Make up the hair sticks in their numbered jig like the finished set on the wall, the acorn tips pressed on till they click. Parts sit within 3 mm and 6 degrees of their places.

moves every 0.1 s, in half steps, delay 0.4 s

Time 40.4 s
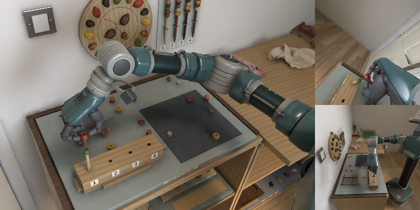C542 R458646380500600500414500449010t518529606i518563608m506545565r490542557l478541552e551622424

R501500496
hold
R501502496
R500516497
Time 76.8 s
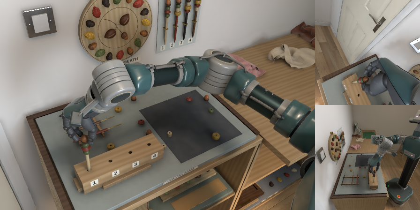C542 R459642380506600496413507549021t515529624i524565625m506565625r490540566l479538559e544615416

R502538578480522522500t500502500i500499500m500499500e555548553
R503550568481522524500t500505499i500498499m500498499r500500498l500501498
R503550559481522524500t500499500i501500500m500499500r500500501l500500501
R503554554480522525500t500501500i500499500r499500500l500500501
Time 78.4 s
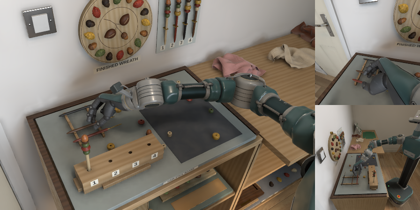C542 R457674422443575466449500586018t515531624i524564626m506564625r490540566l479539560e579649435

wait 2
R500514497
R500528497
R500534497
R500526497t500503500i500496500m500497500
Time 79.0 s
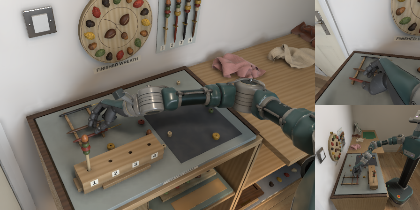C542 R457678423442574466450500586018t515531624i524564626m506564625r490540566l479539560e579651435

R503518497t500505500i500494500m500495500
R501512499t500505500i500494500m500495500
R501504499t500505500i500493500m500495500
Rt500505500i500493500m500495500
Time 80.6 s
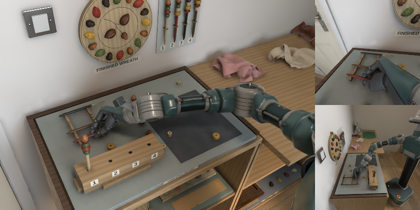C542 R457685423442574466450500586002t515537625i524555627m507554625r490540563l479539557e579655434

R501472496501498501500
R503456494507494501500t501509497i498492497m500498499r500501498l500501498e500476508
R504450493516488501500e501468511
R502456489524480500500
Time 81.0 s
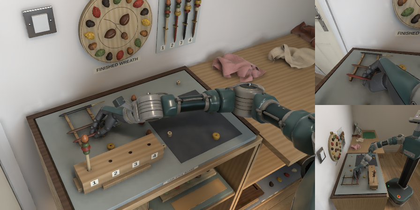C542 R457685423442574466450500587002t515537625i524555627m506554625r490540559l479539554e579655434

R504464487530476500500t502511497i499493498r500501499l500501499
R504466487530474500500
R505470486530474500500
R505472486528474501500r499502499l500501500
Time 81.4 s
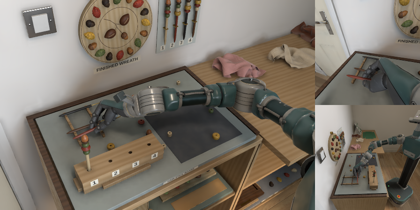C542 R457676421444577469443492582003t514536625i524554626m506554625r490541557l479540552e580650436

R505474483528476501500
R505476483530476500500
R506476481530474500500
R506476481530474500500
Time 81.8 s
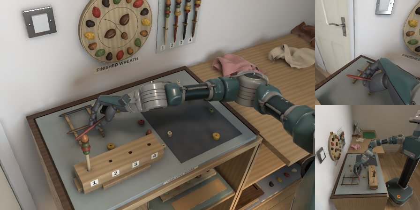C542 R458671419449583476430476567002t515537625i525554627m506554625r490542557l478541551e581645437

R506478481530476500500
R506482481531476501500e507474507
R508482480530474503500e507472507
R509482481528474501500e506474505
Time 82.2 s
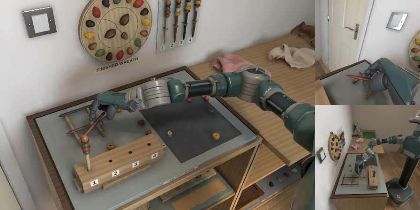C542 R459666417452587485420464547002t515537625i525554627m506554625r490543556l478542551e582641438

R509482481528476499500e504480504
R508482480530476500500e503482503
R508484480530474500500e503480503
R509486478530474500500e503476503
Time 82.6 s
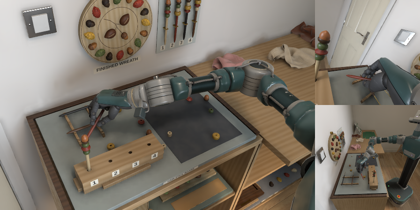C542 R461663414453588496414455524002t515537625i525554627m506554625r490543556l478542551e583636440

R509486478530474500500
R509486478528476501500
R509486478528476501500
R510488477530476500500
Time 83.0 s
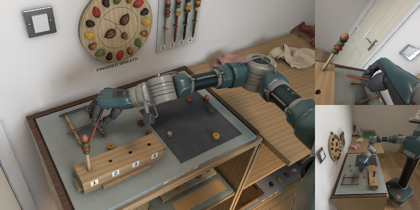C542 R462659411453588506412453498002t515537625i525554627m506554625r490543556l478542551e584632440

R510488477530474500500
R510488477530474500500
R510490477530474500500
R510490474530476500500
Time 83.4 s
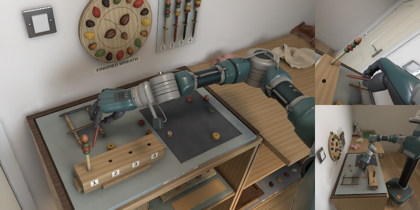C542 R464657407450585516415455473002t515537625i525554627m506554625r490543556l478542551e584627441

R511490473530476500500
R511492473530476500500e501466499
R511494473530474500500
R513494471530474500500t503511497i497492497m500499500
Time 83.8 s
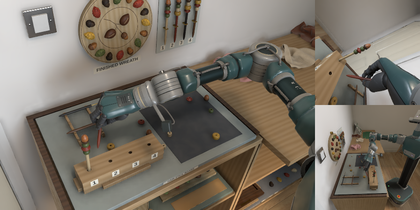C542 R466655403447581524422463450002t515537625i525554627m506554625r490543556l478542551e584622441

R514496470530474500500
R517498469530476500500
R515500468528476501500
R515502465527476500500
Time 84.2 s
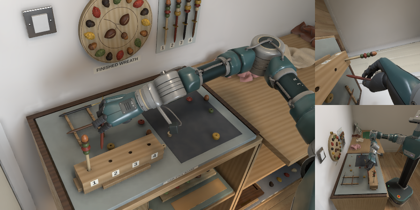C542 R468653398441575531432476430003t515537625i525554627m506554625r490543556l478542551e584616440

R517508461523480499500
R517512464516486501500
R512510475508494500500
hold
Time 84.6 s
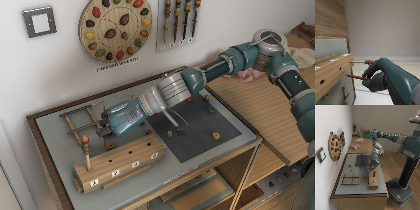C542 R471653393435568535446491416003t515537625i524554627m506555626r490543556l478542551e584611439

R501498496
hold
hold
R501506499494500497500
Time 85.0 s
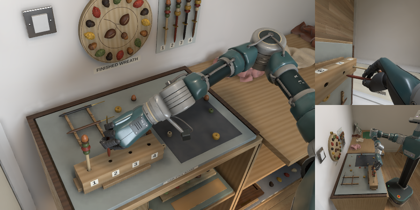C542 R473655388433565536451498413003t515537625i524555627m506555626r490543556l478542551e582611439

R503512497490500496500
R503520497
R501524496
R500528497
R500528497
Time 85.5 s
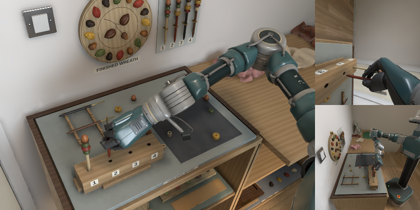C542 R473656388434567534451495413003t515537625i524555627m506555626r490543556l478542551e583612439

R500518497
hold
hold
hold
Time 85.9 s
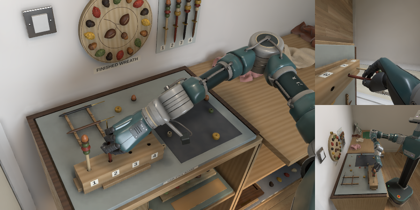C542 R473661388434568533451495413003t515537625i524555627m506555626r490543556l478542551e582615439

Rm500497498
hold
hold
hold
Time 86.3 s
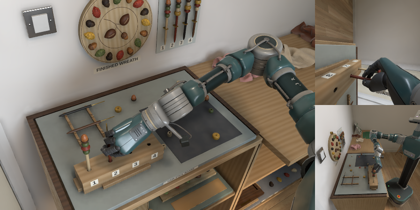C542 R473662388434568533451495413003t515537625i524555627m506555626r490543556l478542551e582616439

R503514497
R503528497
R501534499
R499528499t502508497i499494498m500499499
R500518497t501503499i500498499m500499500
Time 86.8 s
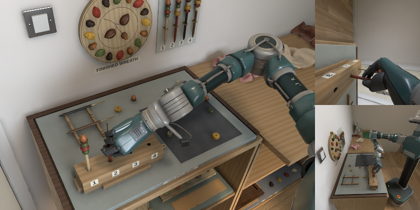C542 R473662388434568533451495413003t515537625i524555627m506555625r490543556l478542551e582617440

R500508497t500499500i500501500m500501500
Rt500499500i499501500m500501500
R501502499t500498500i499502500m500502500
Rt500498500i499502500m500503500
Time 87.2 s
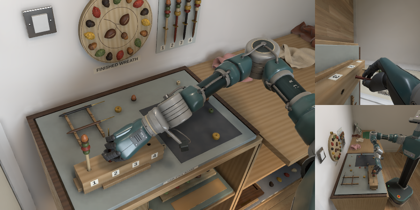C542 R473669388434568533451494413003t515537625i525555627m507555625r490543556l478542551e582621440

Rt500495500i500508500m500506500r500499501l500499501
Rt500493500i500510499m500508500r500500503l500500503
Rt500495500i500506499m500506500r500499504l500499504
Rr500499503l501497504
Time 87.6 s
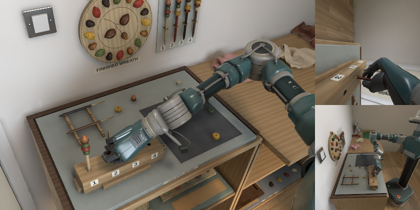C542 R473669388434568533451495413007t515535625i524557627m507556625r490543556l478542551e582621440

Rr501497504l501498505
R510494492t500497500i500502500m500503500r500498504
R526480483t500495500i500504500m500505500r500498503
R543458477497502497500r500500502l500500502e526472504
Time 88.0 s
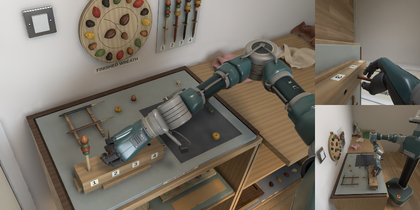C542 R473669388434568533451495413021t515529625i524565626m507564625r490542560l478541554e582621440

R548434476494506492500r500500502
R545414484488510486500
R536402493485514481500
R525404512480516477500r500501501
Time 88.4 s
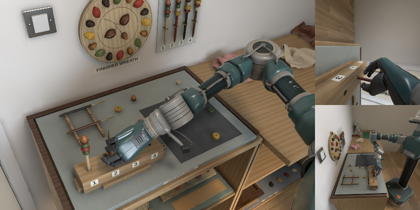C542 R477667386434568533451494413027t515526625i524568626m507568625r490539564l478539559e585619440

R504414534479518476500
R486440554478520474500
R468474565478518474500
R459508569478518474500
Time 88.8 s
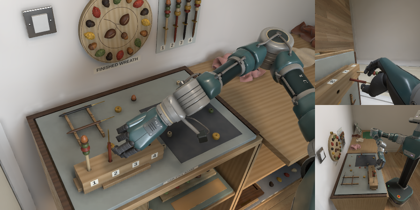C542 R485650384444577531444493418030t515524625i524569626m507569625r490540565l478539560e590606440

R456534566478520477500e466514496
R459552557479520476500
R463566547479518476500
R467578540479518476500
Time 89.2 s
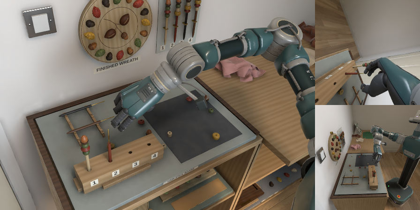C542 R482641396463590524432492427031t515524625i524569626m507569625r490540566l478539560e588604439

R472588534480518477500
R479592527482518478500e461536492
R485590516484516482500
R492578509489512488500
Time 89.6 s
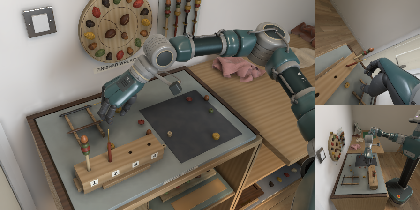C542 R475652407482598513422494438031t515524625i524569626m507569625r490540566l478539560e579610437

R497564503494506495500
R500544500499502499500
R500522497
hold
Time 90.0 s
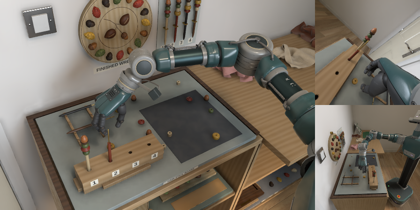C542 R471670412498600501415499448031t515524625i524569626m507569625r490540566l478539560e572617436

hold
hold
hold
hold
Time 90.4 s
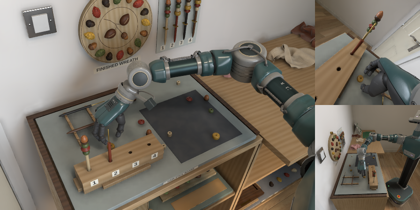C542 R471679412499600499414499449031t515524625i524569626m507569625r490540566l478539560e571621436

R501496499
hold
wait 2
R501516490
R498532485
